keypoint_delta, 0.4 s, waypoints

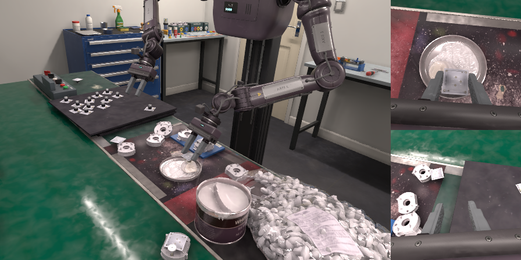R -238 405 1125, -34 75 -58, -86 0 50, 42. L 8 514 832, -49 77 -42, -65 0 76, 43. Base. Camera 557, 2 45 89, 100 -5 0

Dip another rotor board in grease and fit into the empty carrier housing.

R500500500 L499472546504499493490500508 B499499500
